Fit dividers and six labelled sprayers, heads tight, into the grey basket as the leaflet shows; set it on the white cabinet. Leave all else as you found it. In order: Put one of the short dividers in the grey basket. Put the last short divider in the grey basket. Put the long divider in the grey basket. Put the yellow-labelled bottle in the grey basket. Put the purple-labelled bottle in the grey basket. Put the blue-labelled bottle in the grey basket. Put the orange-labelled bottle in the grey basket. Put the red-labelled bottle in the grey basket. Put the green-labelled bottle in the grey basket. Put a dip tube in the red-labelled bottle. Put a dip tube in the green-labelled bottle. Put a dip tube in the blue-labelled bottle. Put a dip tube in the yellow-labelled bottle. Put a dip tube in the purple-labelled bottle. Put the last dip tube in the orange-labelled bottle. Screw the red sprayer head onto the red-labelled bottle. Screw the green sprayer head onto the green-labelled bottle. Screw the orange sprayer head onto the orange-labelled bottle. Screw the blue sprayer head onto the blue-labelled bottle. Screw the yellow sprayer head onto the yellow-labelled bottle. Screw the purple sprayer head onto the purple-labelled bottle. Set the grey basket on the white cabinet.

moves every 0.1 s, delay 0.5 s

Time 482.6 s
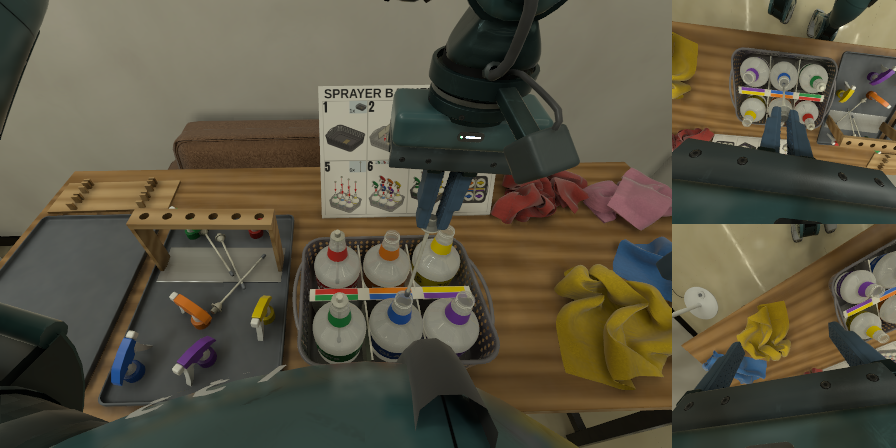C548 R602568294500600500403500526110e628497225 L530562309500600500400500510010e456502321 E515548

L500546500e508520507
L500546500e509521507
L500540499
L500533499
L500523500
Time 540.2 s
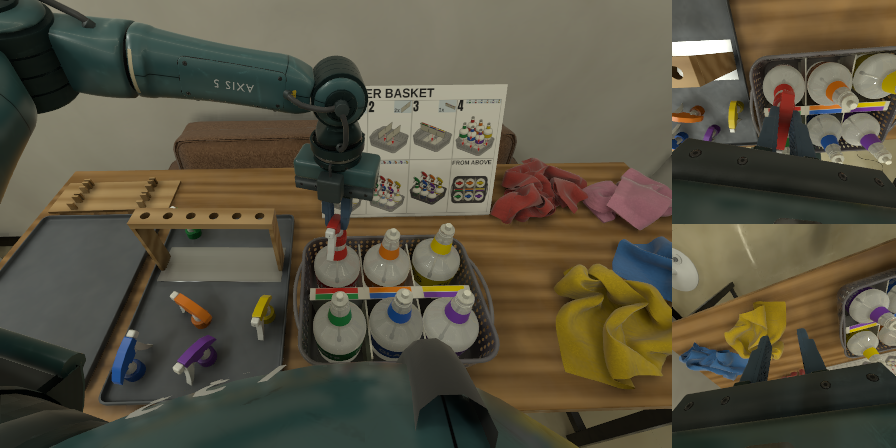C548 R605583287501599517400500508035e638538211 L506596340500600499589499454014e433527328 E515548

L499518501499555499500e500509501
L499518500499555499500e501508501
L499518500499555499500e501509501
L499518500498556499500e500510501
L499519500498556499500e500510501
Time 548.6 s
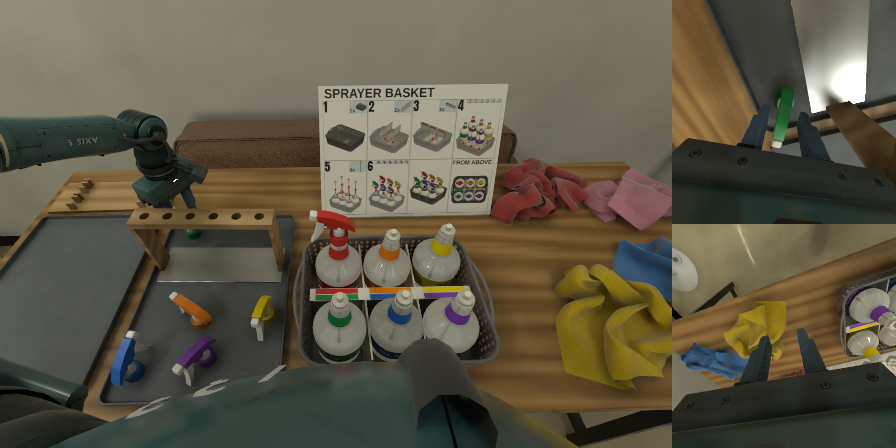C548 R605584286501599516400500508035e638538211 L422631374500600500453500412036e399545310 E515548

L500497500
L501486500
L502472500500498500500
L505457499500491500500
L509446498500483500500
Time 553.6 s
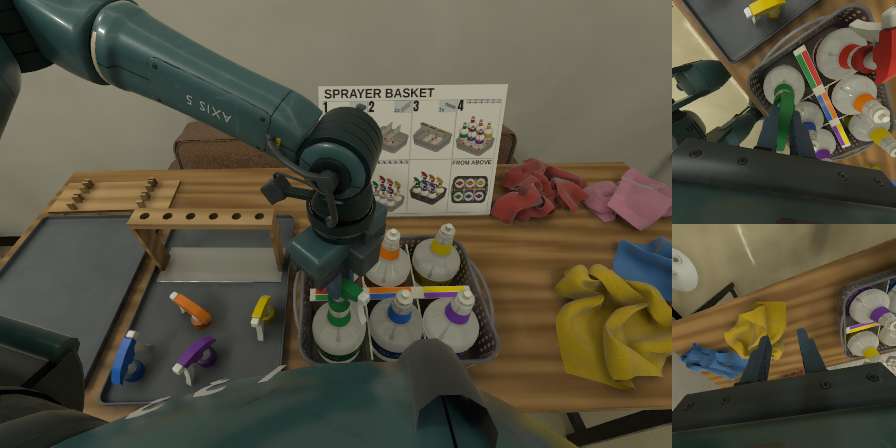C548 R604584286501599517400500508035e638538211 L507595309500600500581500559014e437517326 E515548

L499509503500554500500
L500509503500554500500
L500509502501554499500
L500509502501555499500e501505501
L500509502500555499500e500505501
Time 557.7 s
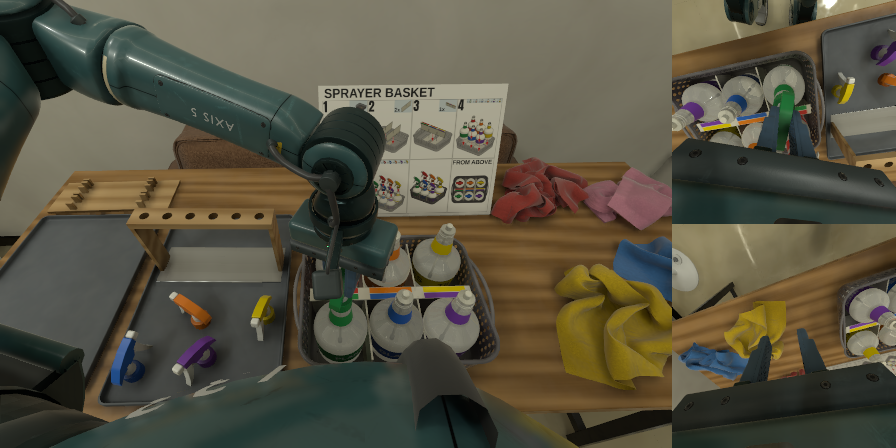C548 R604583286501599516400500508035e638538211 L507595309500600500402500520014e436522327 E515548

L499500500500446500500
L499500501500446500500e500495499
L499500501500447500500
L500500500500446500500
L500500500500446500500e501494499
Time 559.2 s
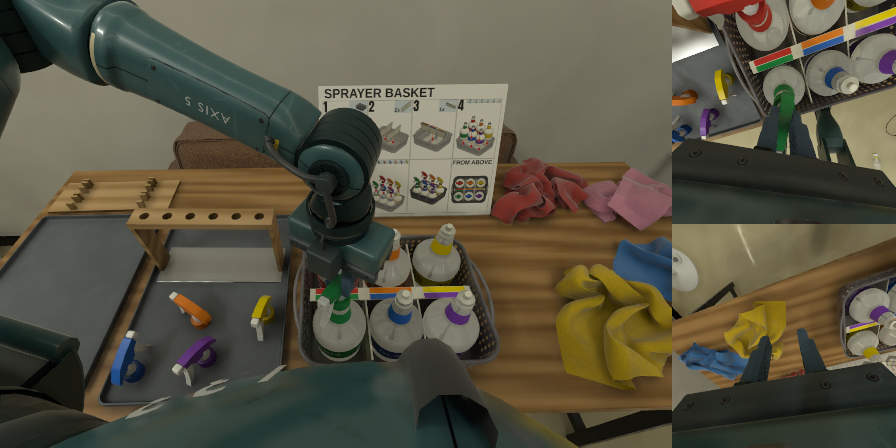C548 R605583286501599516400500508035e638538211 L507596310500600501591500459014e437517326 E515548

L500500499499450500500
L500505500499469501500
L499510500499489501500
L498510500
L498512500499502501500
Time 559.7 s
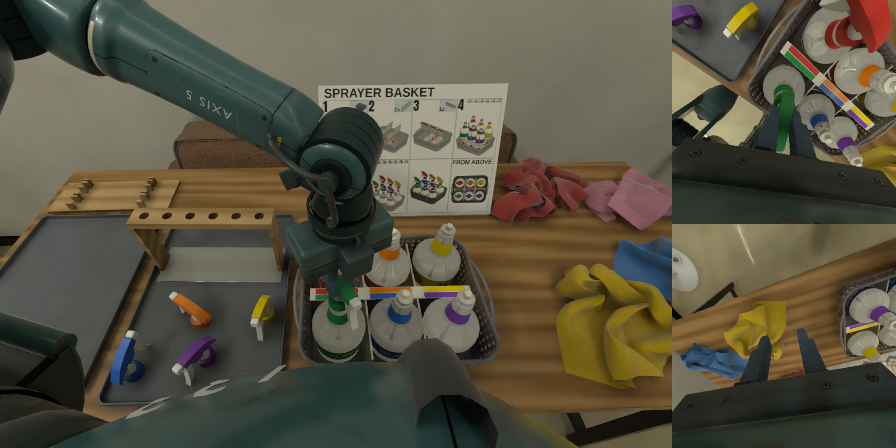C548 R604583286501599516400500508035e638538211 L506595309500600501578500563014e438513325 E515548

L498514501499512501500
L498514501499524501500
L498515501499538501500
L498515501499549501500
L498515501499554501500e501510504
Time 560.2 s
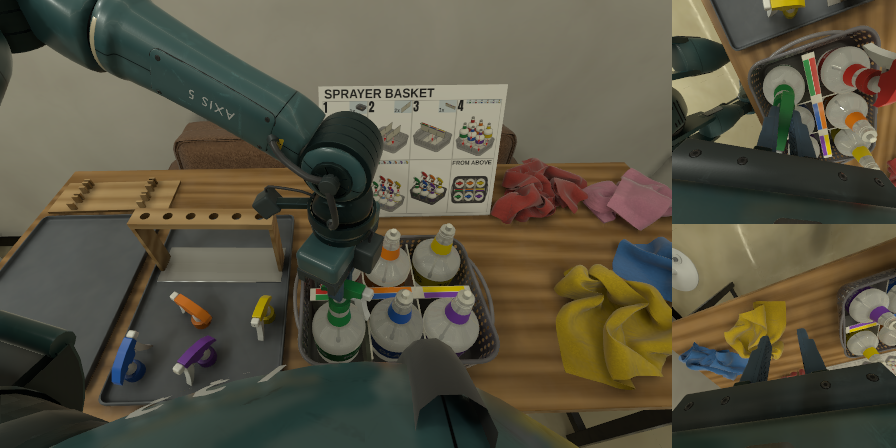C548 R605583286501599517400500508035e639538211 L507596310500600500549500587014e439513326 E515548

L498515502499555501500e503508503
L498515502499556501500
L498515502500555500500
L498515502500556500500
L499515502500555500500e502510503
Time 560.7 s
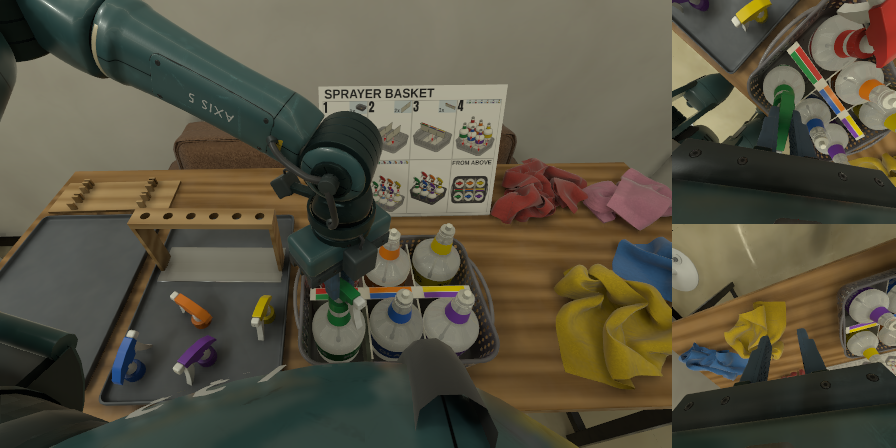C548 R605584286501599517400500508035e639538211 L507596310500600500590500543014e438515326 E515548

L499515503500555500500e502509503
L500515503500555500500e502509503
L500515502499556499500e501511503
L500515502499556499500e500512503
L500515502499555499500e500512503
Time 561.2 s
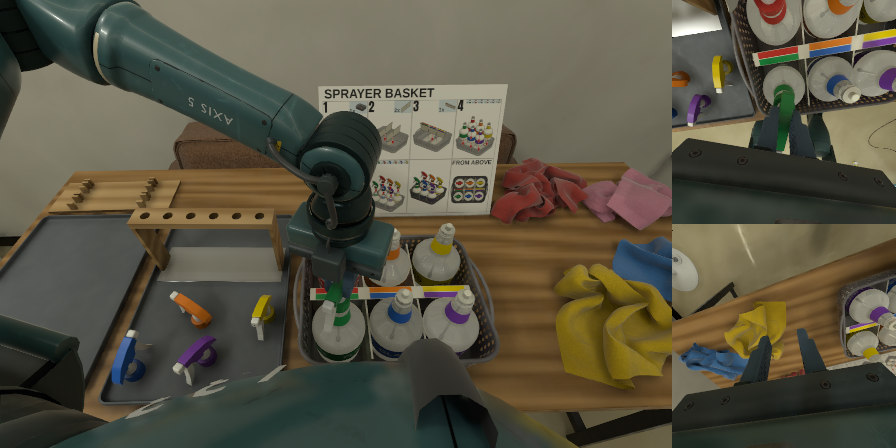C548 R605583286501599517400500508035e639538211 L507596310500600500584500446014e437517327 E515548

L500515501499555499500e500511503
L500515501499555499500e500511503
L500515501499555498500e500510502
L500515501498555499500
L501515500498555499500
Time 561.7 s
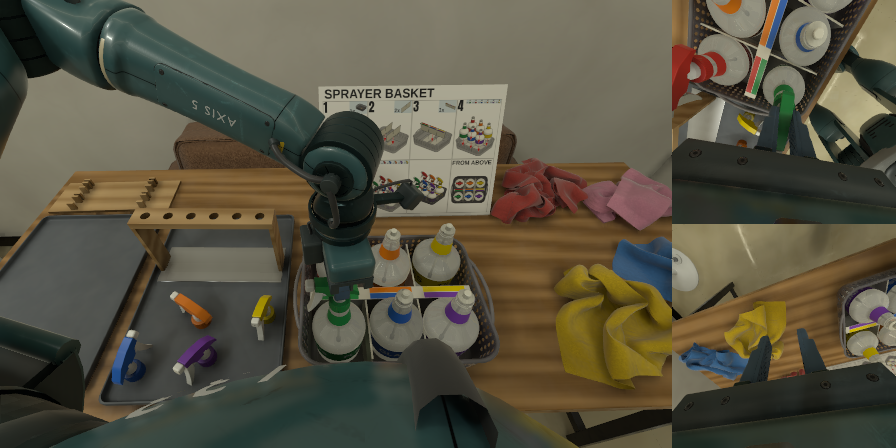C548 R605583286501599517400500508035e639538211 L507597310499600500500500400014e437519327 E515548

L500515500498555499500
L500516500498556499500
L500515499498556499500e501509502
L498515497497555500500
L498515497497555500500
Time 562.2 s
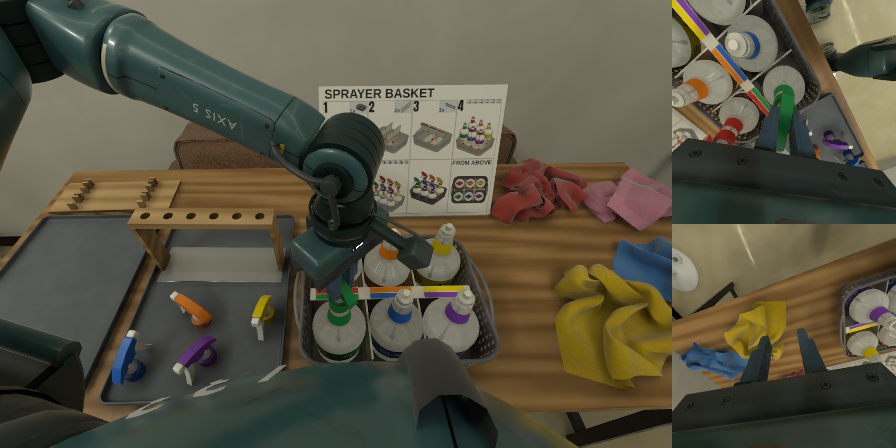C548 R605583286501599517400500508035e639538211 L507597310499600500416499446014e437520328 E515548

L498515497497556500500
L497515497497556501500e502509502
L497515497497556501500e501508502
L497515498497556501500e501510502
L496515498498552501500e501510502
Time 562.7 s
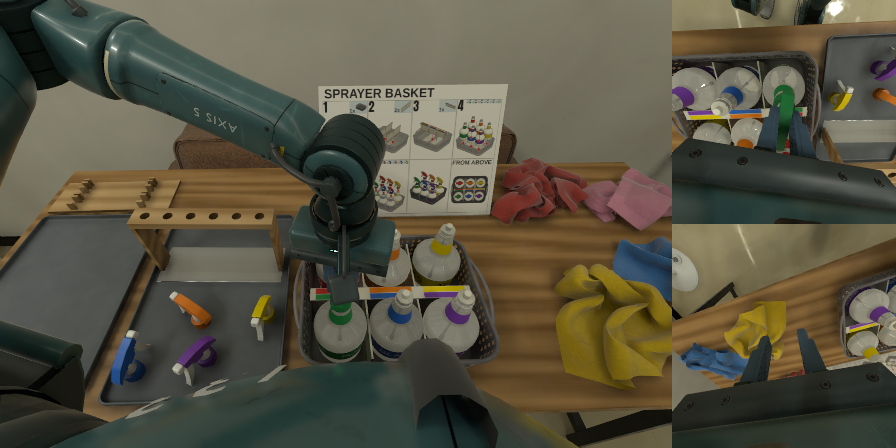C548 R604583286501599517400500508035e638538211 L507597310500600501409500542014e437522328 E515548

L496515498498534501500
L497515498498514502500
hold
hold
L498507499499502501500
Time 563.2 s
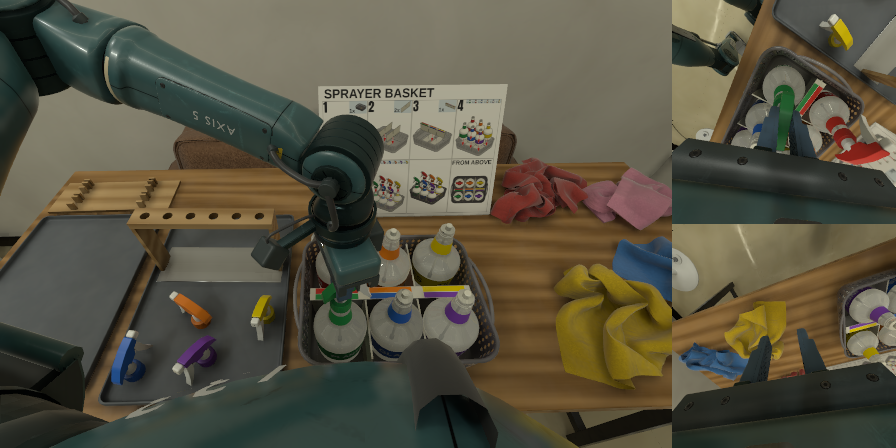C548 R604583286501599517400500508035e638538211 L507597310500600500486500599014e436523328 E515548

L499500499499500501500
L500498499499490501500
L500498499500477500500
L501499499500464500500
L501500500500455500500e502494499
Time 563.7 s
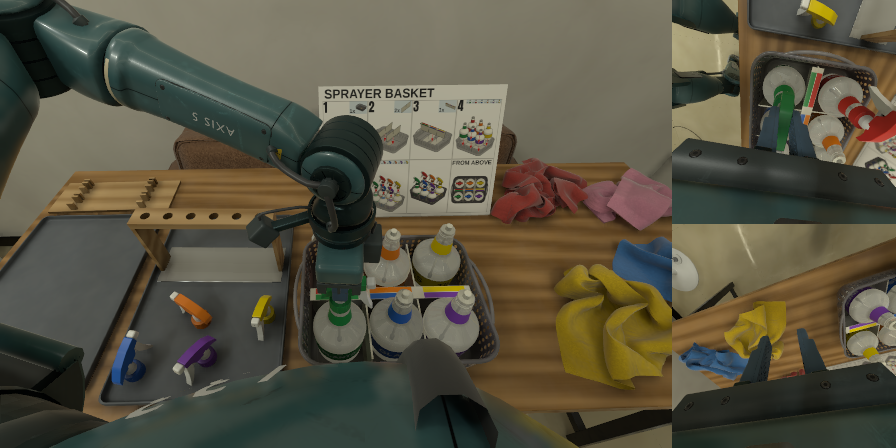C548 R604584286501599517400500508035e638538211 L507597310500600501506499600014e436523328 E515548

L501501500500451500500
L501500500500450500500
L500500500499450500500
L500500500500449500500e501495499
L500501500500449500500
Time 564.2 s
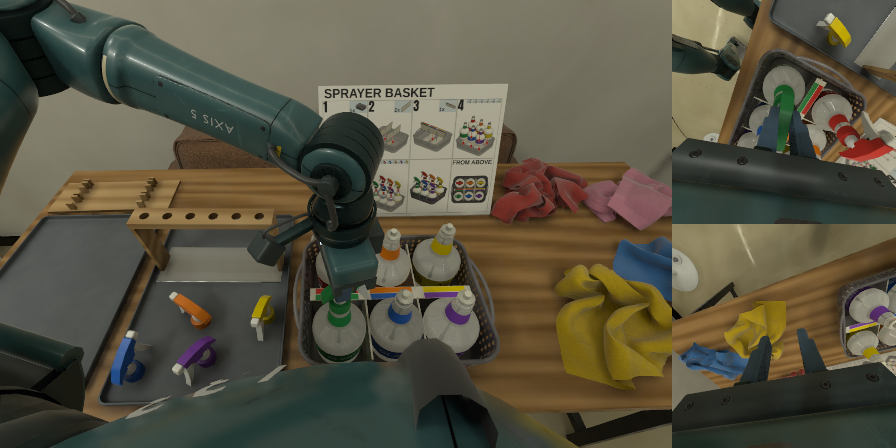C548 R605583286501599516400500508035e638538211 L507596309500600500457500590014e436522327 E515548

L501500500500450500500
L500500501500449500500
L500500501500449500500e501495499
L500500501500450500500
L500500501500450500500
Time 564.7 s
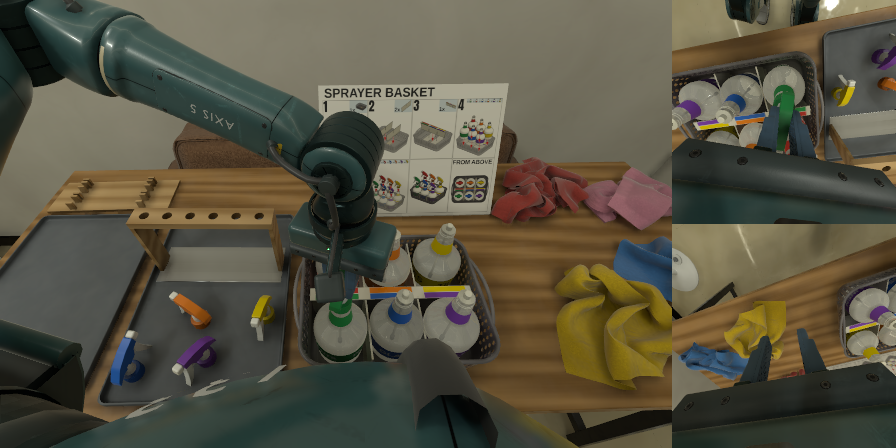C548 R605583286501599516400500508035e638538211 L507596309500600500404500528014e437520327 E515548

L500500501500449500500e501495499
L500500501500449500500
L500500500500450500500
L499501500500453500500e500496499
L499501500500471500500
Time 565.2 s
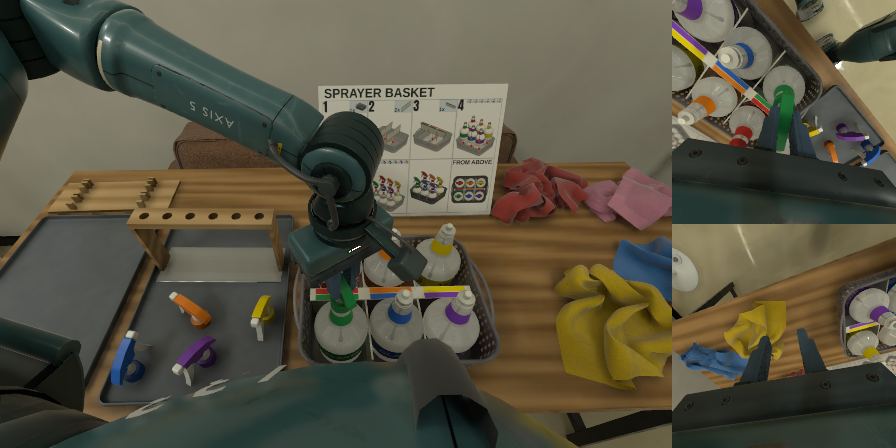C548 R604583286501599516400500508035e638538211 L507596309501600500427501431014e437518327 E515548

L500501500500489500522
hold
hold
hold
hold
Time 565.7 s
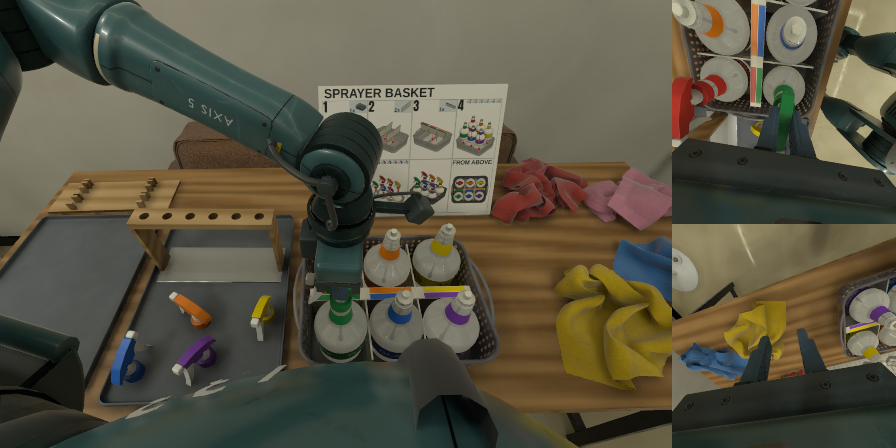C548 R604583286501599516400500508035e638538211 L507597310501600501501501400014e437516326 E515548

hold
L500498500
L500487500
L500474500
L500467500
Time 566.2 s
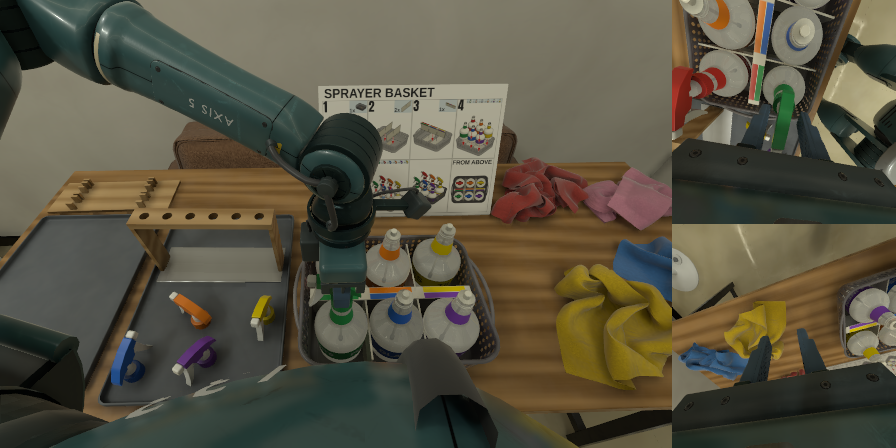C548 R604583286501599516400500508035e638538211 L507597310501600501503501400036e438516326 E515548

L500467500
L500479500
Le499495498
hold
hold
hold
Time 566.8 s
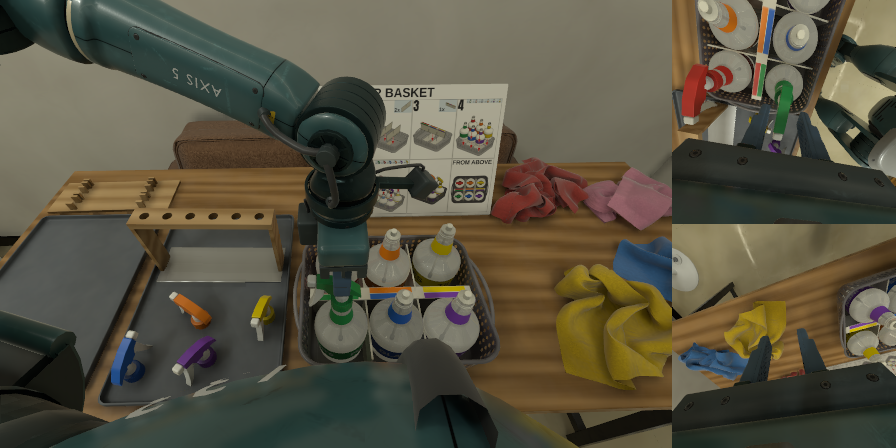C548 R604583286501599516400500508035e638538211 L507585310501600501502501400036e435510324 E515548

hold
hold
L500501500
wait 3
B500499501
B499495504
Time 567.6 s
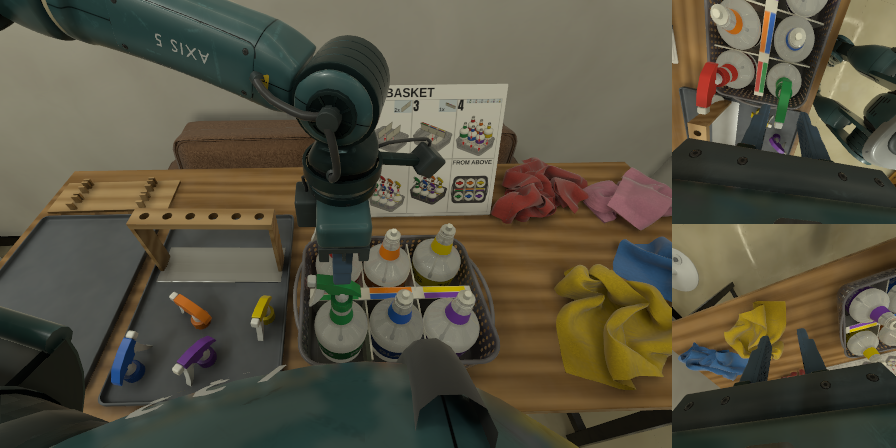C548 R604583286501599516400500508035e638538211 L507582310501600501502501400036e434509323 E515548

B497490508
B495484512
B494479516
B493475519
B492471522
B492468525
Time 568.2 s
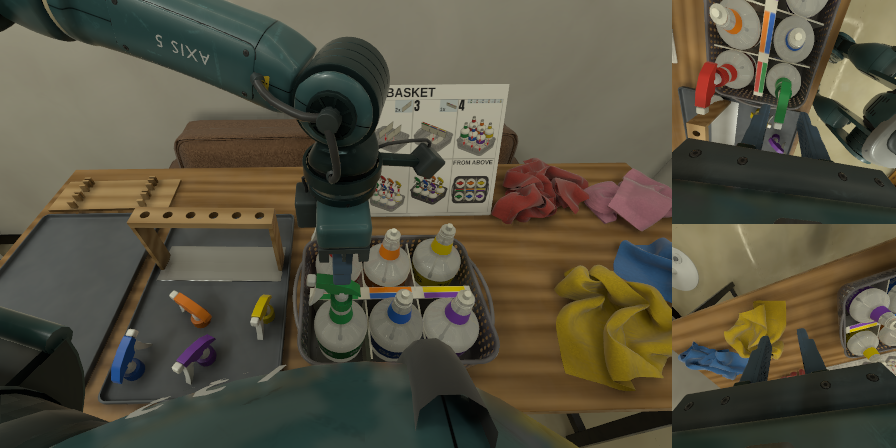C548 R605583286501599516400500508035e638538210 L507582309501600501502500400036e435509323 E515548

B491466527
B491465527
B490464528
B490463529
B490464528
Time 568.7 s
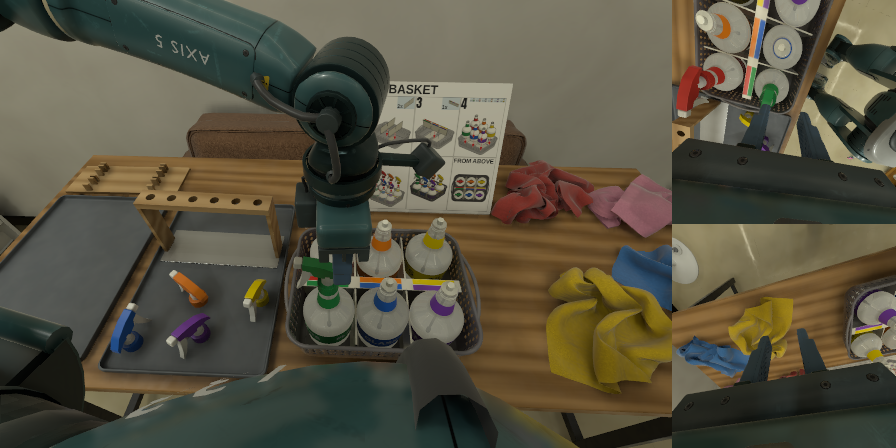C548 R605583286501599516400500508035e639538211 L507582310501600501502501400036e435509323 E515548

B491466526
B492469524
B493472522
B494476519
B495480515
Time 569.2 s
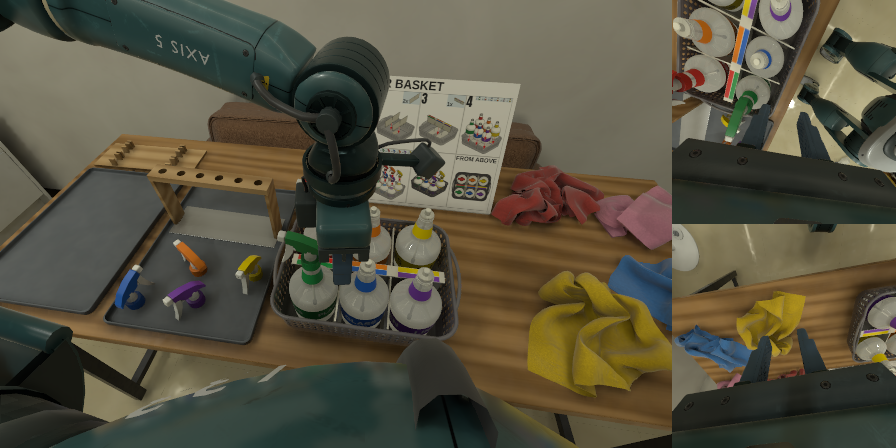C548 R604584286501599516400500508035e638538211 L507582310501600501502501400036e434509323 E515548

B496485512
B497490508
hold
hold
hold
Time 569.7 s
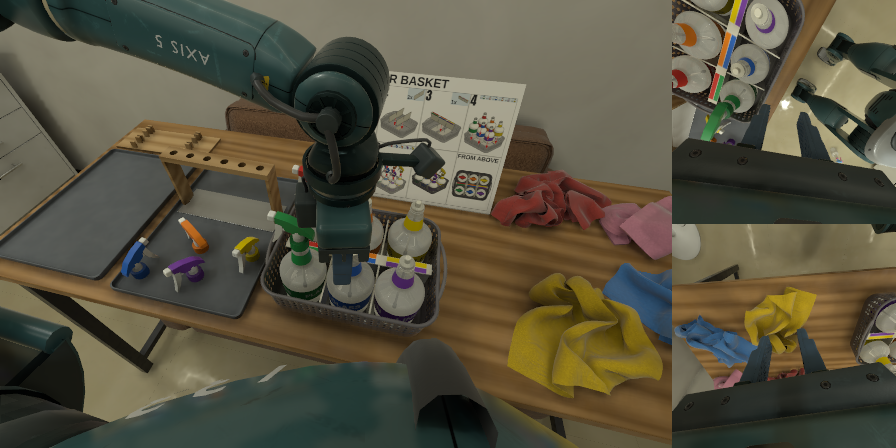C548 R604584286501599516400500508035e638538211 L507582310501600501502501400036e434509323 E515548

hold
hold
L490502501500501500500
L477505504500503500500
L461510508500508500500
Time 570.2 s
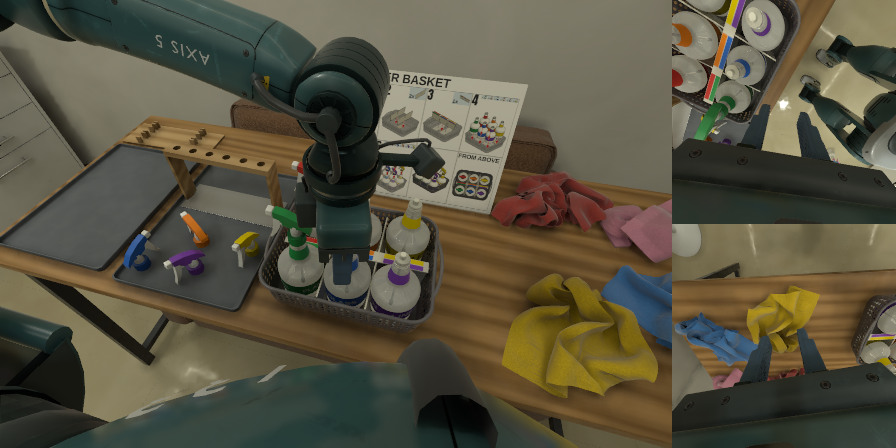C548 R605583286501599516400500508035e639538211 L507582310501600501502501400036e435509323 E515548

L450515512500514500500
L446518516500518500500e443521478
L445518519500520501500e447521473
L446518523500521501500e450522469
L448518527500521500500e457522467
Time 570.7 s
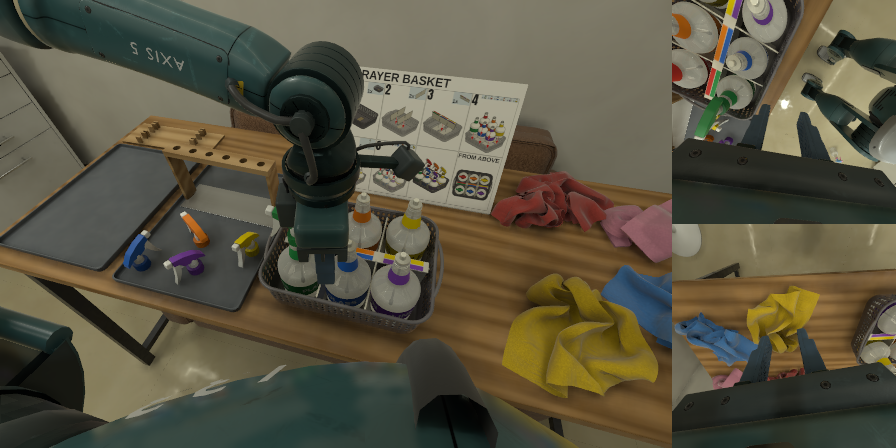C548 R604584286501599516400500508035e638538211 L497584311501600501496501400036e424512321 E515548

L450519531500521501500
L451519534500521501500
L454519538500520501500
L457518541501518501500
L461518544501512501500
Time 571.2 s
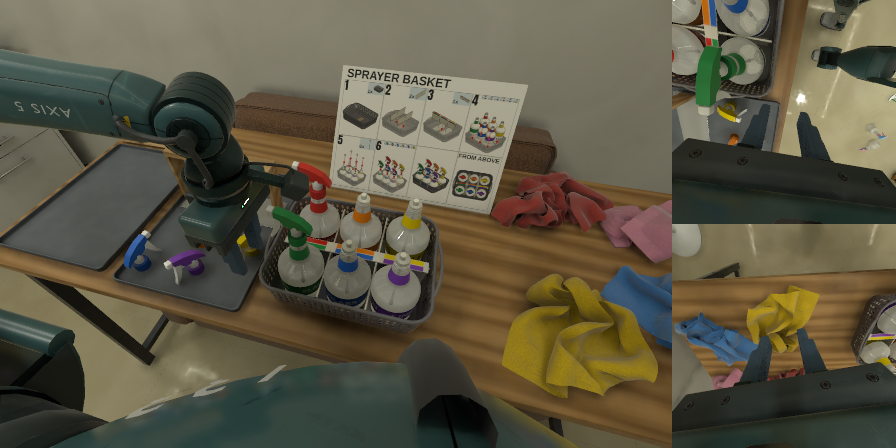C548 R605584286501599516400500508035e638538211 L468594323501600500461500408036e396525306 E515548

L464519545500506500500
L467520547501503500500e509499512
L471521547e514498518
L479519538e514503518
L487518526
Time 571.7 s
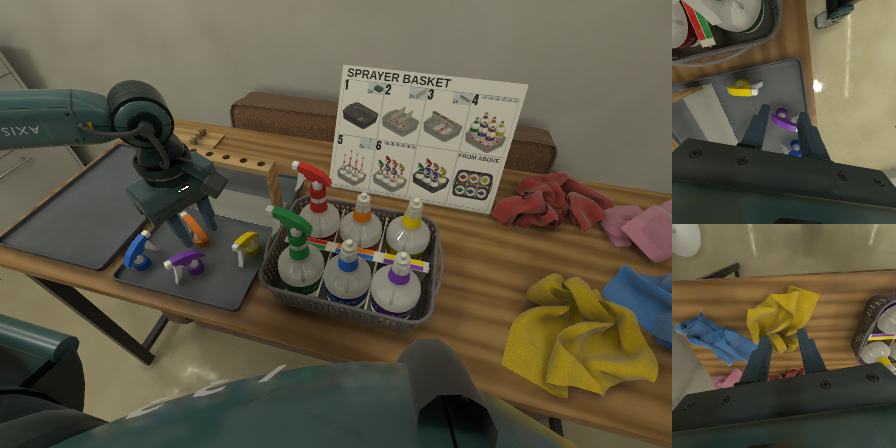C548 R605583286501599516400500508035e638538211 L444604344500600500434500425036e387532297 E515548

L495511513
L500503504
hold
hold
hold
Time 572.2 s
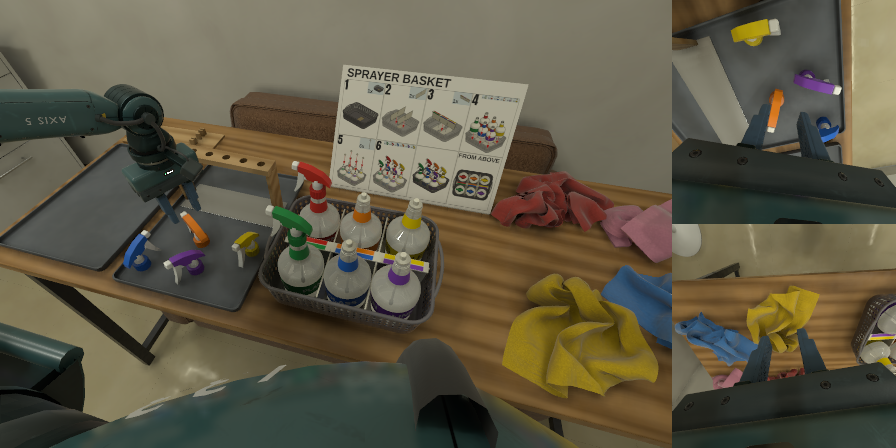C548 R604584286501599516400500508035e638538211 L430614363500600500432500427036e392533303 E515548

hold
L498512504
L497524507499499501500
L497530507
L498529504
L499525501
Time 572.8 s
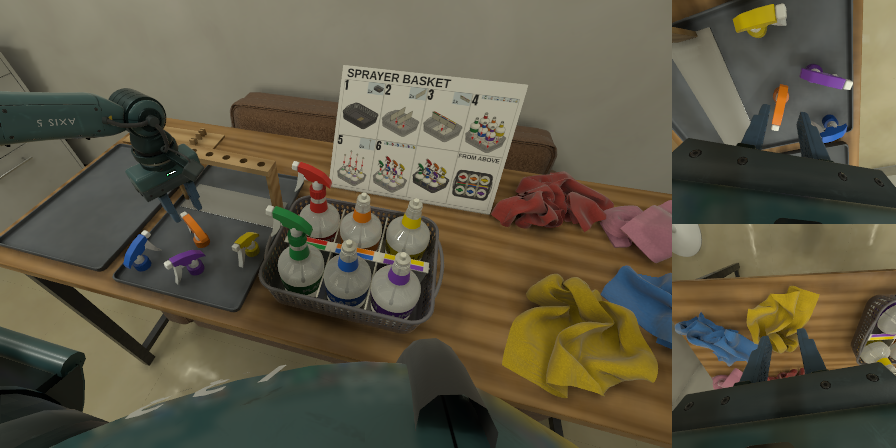C548 R604584286501599516400500508035e638538211 L430616365500600501432501427036e393534305 E515548

L500519500500500500464
L500510500
L500503500
L500500500
hold
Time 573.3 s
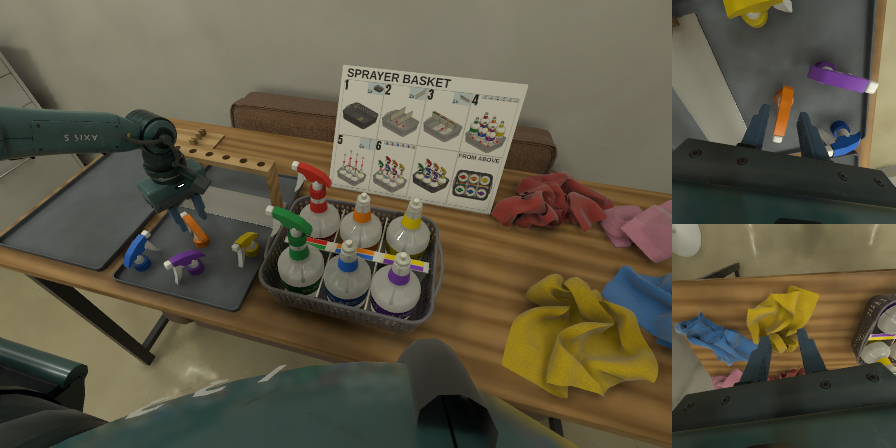C548 R604584286501599516400500508035e638538210 L429628368499600499432499426036e397538309 E515548

hold
L500498500
L500487500
L501472501500497500500
L504456501501486500500e492482492
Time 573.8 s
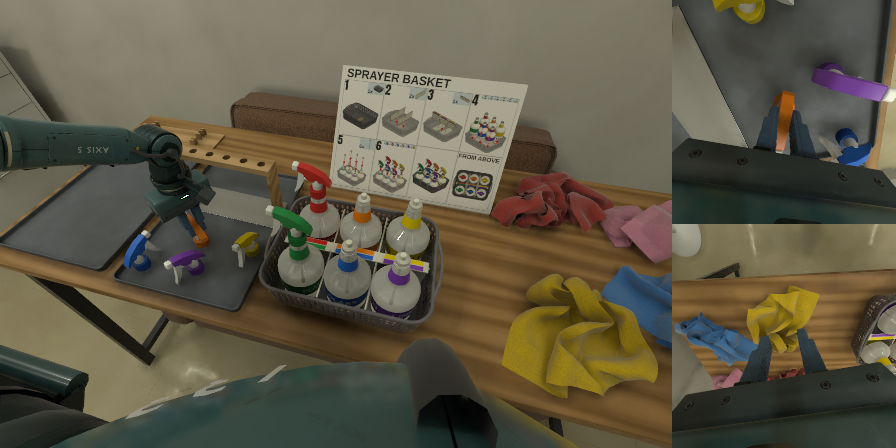C548 R604584286501599516400500508035e638538211 L429633368500600499432499426015e399540310 E515548

L507447500500474500500e492480491
L509449499500464500500e495480493
L512456499500458500500
L516459500500456500500
L519461500500455500500
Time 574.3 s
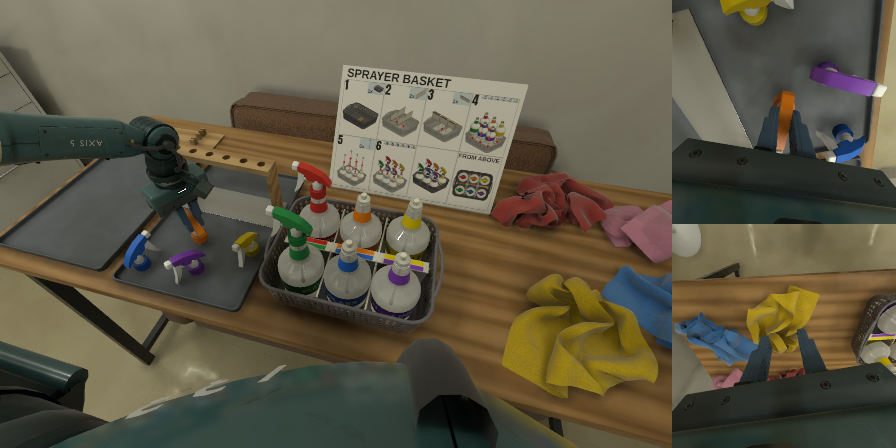C548 R605584286501599516400500508035e638537211 L429625368499600500436499423014e396536308 E515548

L523464499500455500500
L527467499500455500500
L531470499500455500500e515483510
L534473498500454500500e518481511
L536477498500454500500e520483512
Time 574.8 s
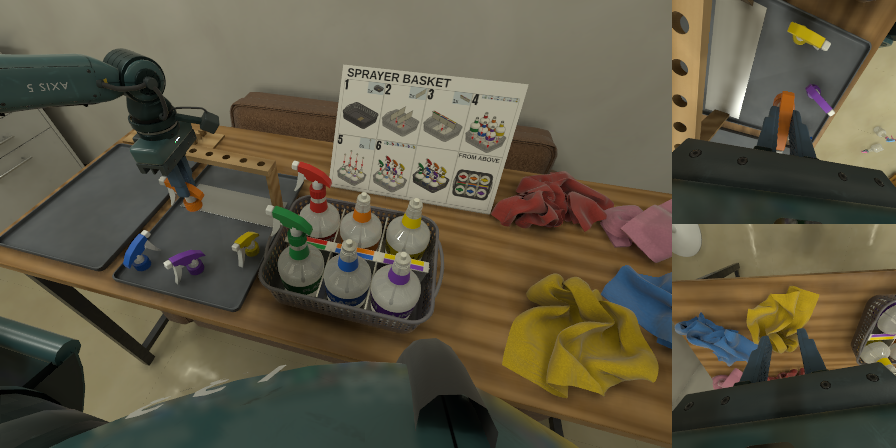C548 R604583286501599516400500508035e638538211 L435601368500600500494500400014e395528306 E515548

L538481498500455500500e522486513
L540484498500455500500e525485513
L541487497500454500500e527485513
L541490497500455500500e528486512
L542492498500455500500e531487512
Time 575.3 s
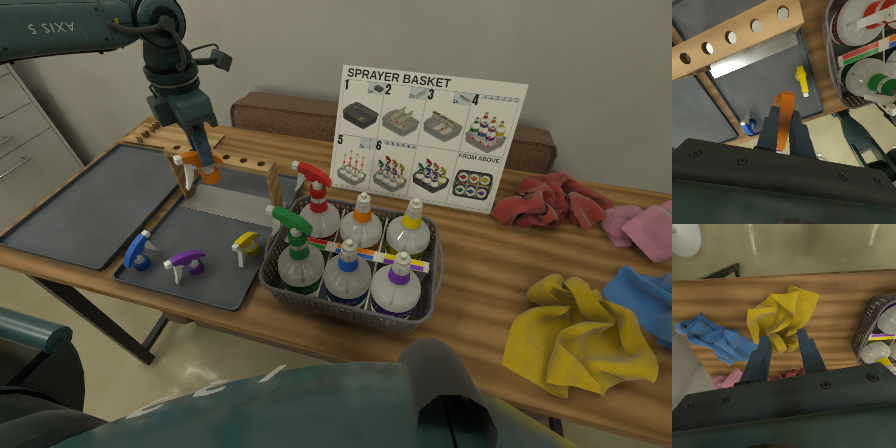C548 R604583286501599516400500508035e638538211 L452582367500600500577500436014e403518311 E515548

L543495498500454500500e533488511
L543497498500454500500e534489510
L543499497500455500500e536490508
L543501497501455500500
L542503498501455500500
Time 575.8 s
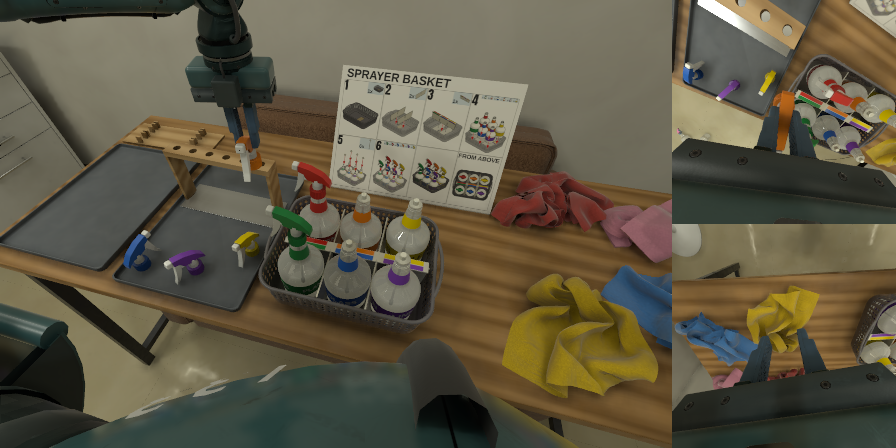C548 R604584286501599516400500508035e638538211 L474575365500600500599500514014e418511318 E515548

L542506498500455500500
L544515497500458500500
L543523497500463500500
L530528498500475500500
L515527499501488500500
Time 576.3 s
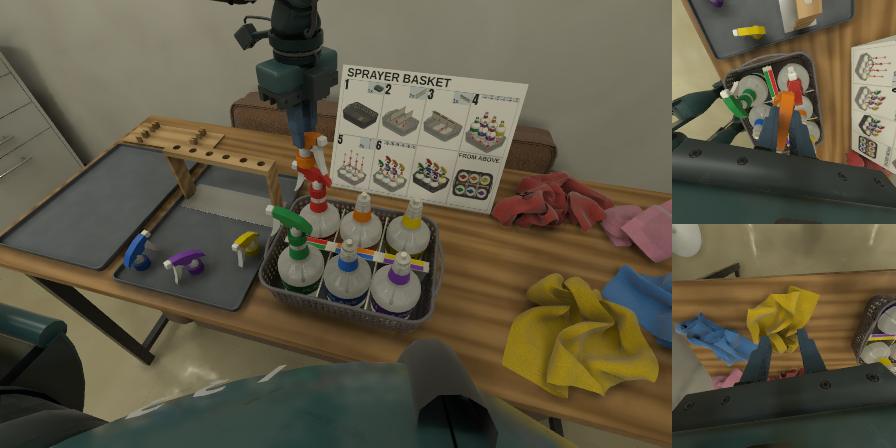C548 R604583286501599516400500508035e638538211 L495574364500600500561501579014e434506321 E515548

L505517500501495499500
hold
hold
hold
L500500500
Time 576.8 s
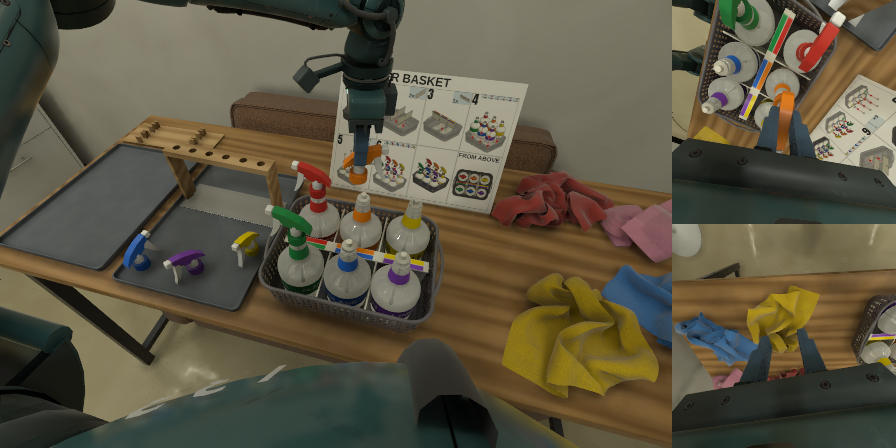C548 R604583286501599516400500508035e638538211 L517585362499600499495501600014e456510325 E515548

L500500500500499500500
L501501499500494500500
L502502498500489500500
L502505498500488501500
L501507499500490500500
L500509500500494500500
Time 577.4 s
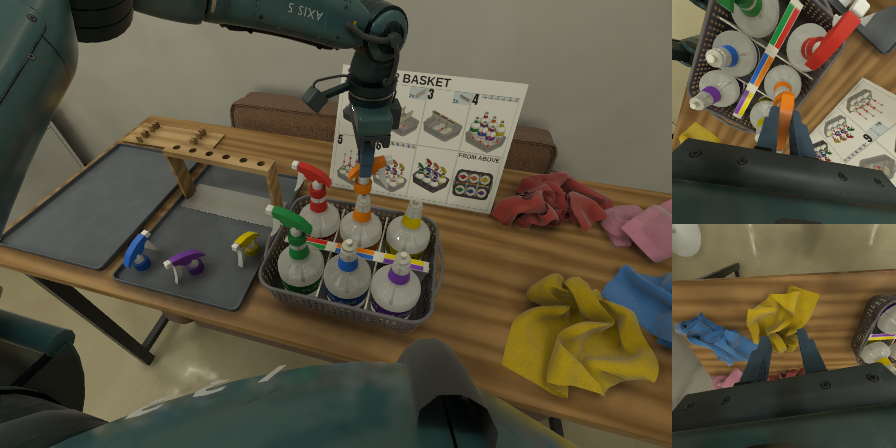C548 R604583286501599516400500508035e638538211 L518587363500600500492500600014e456510325 E515548

L499510500
L499510500
L500509500
L499511500
L499514500
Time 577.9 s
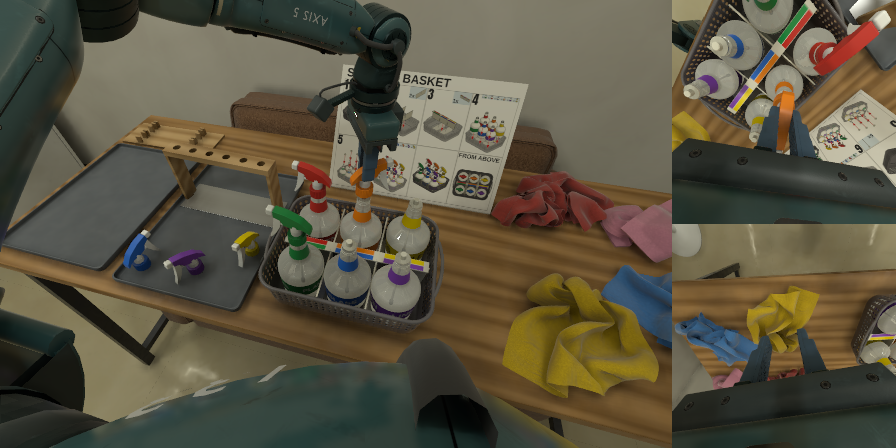C548 R604583286501599516400500508035e638538211 L519589362500600500476500597014e457510325 E515548

L499517500499500501500
L499518500498502501500
L498519499498511501500
L498520499498524501500
L498521499498539502500
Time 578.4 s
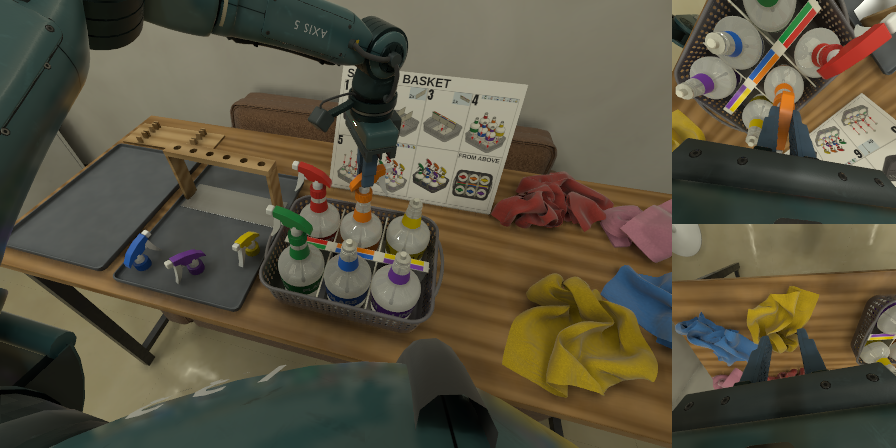C548 R605583286501599517400500508035e639538211 L519593362500600501474500597014e458512326 E515548

L499512501499549500500
L499513501499553500500
L499513501499555500500
L499513501499556500500e498510503
L499513501499556500500
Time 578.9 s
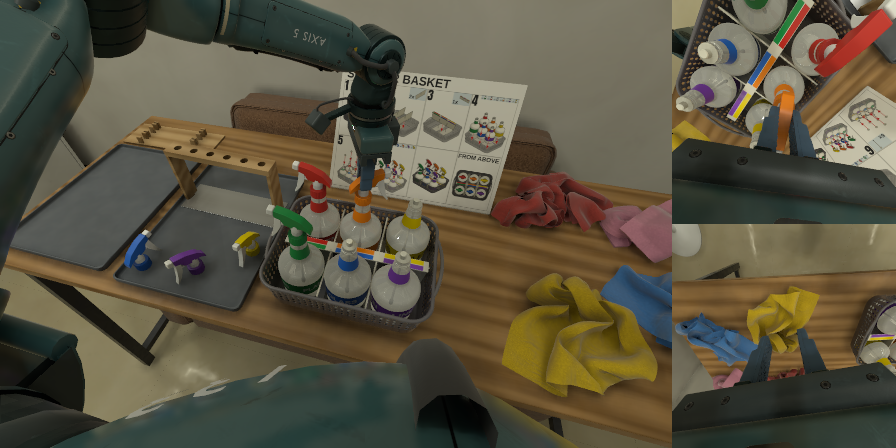C548 R605583286501599517400500508035e639538211 L518595362500600500491500600015e458514327 E515548

L500513501499555500500
L500513501499554500500
L500513501499555500500
L500513501499555500500
L500513500499554500500
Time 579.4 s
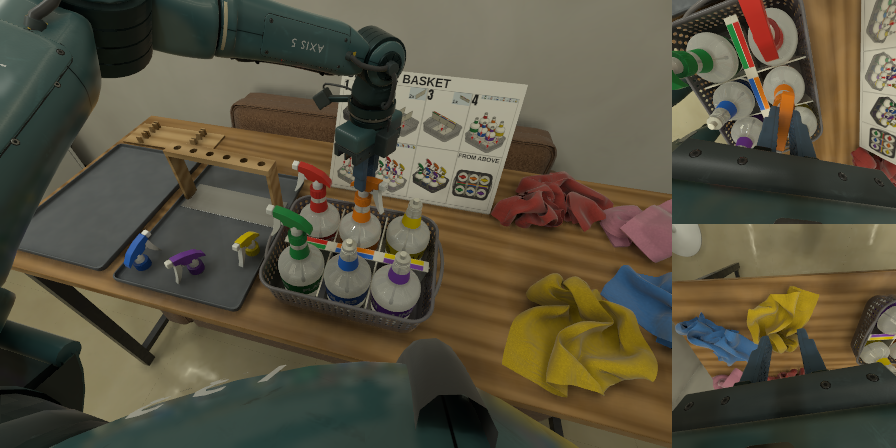C548 R605583287501599517400500508035e638538211 L519595363500600499583501556014e455519329 E515548

L500513500499555500500
L500513500499555500500
L500513500498555500500
L500513500498555500500e501507501
L500513499499555500500e500506501
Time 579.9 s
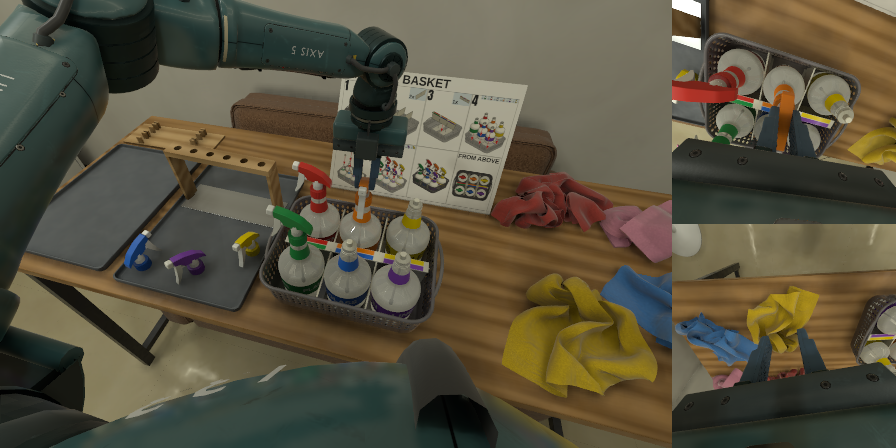C548 R605583286501599517400500508035e639538211 L519595363499600499592500461014e454523330 E515548

L500513499499555500500
L500513499498555500500
L500513499498555500500
L499514499499555500500
L499514499499555500500
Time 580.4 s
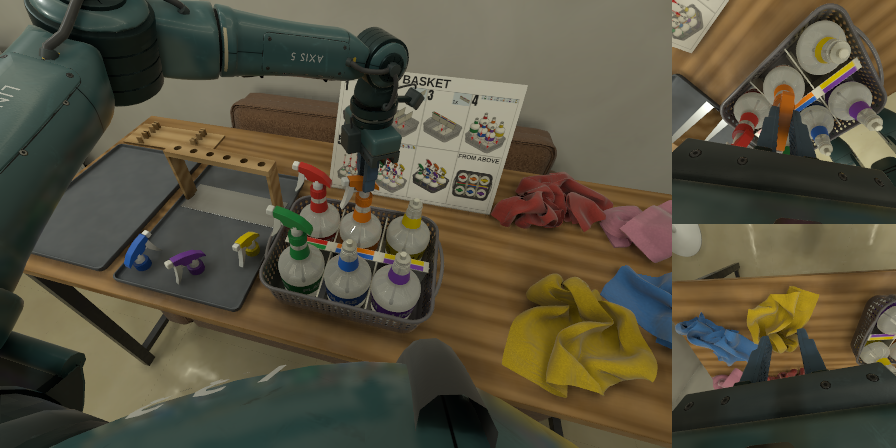C548 R605583286501599517400500508035e639538211 L519596363499600499526500404014e454526330 E515548

L499514499498555500500
L500513499498555500500
L499513499499555500500
L499513498499555500500e500506501
L499513499498555500500
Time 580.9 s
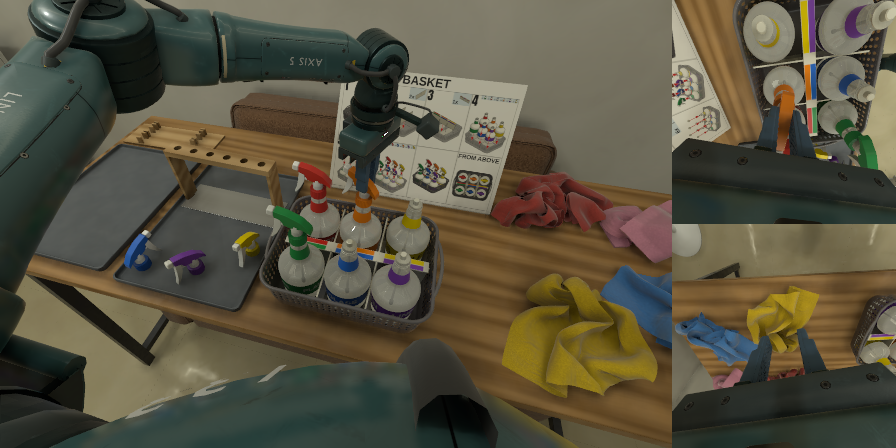C548 R605583286501599517400500508035e639538211 L519596362499600500426500433014e452529331 E515548

L500513499498555501500
L499513499499551501500
L499513499499533500500
hold
L499513499499503501500
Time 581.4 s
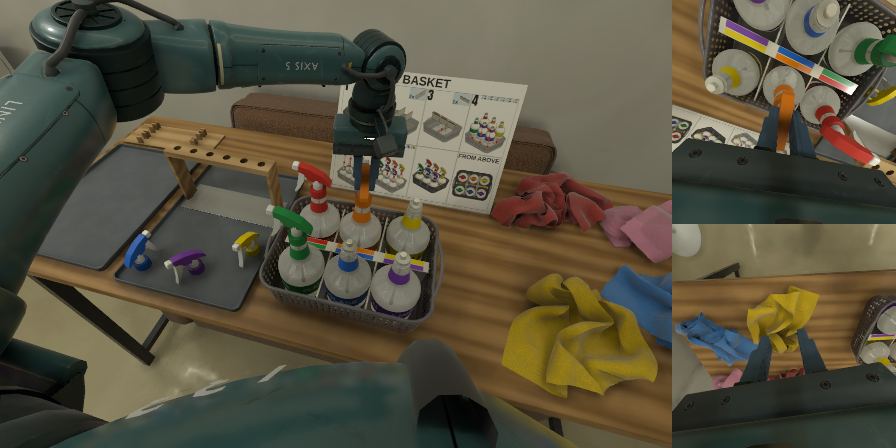C548 R605583286501599517400500508035e639538211 L519596362500600500404500527014e451530331 E515548

hold
L499512499
L500506499
L500500499500499500500
L501498499500489500500
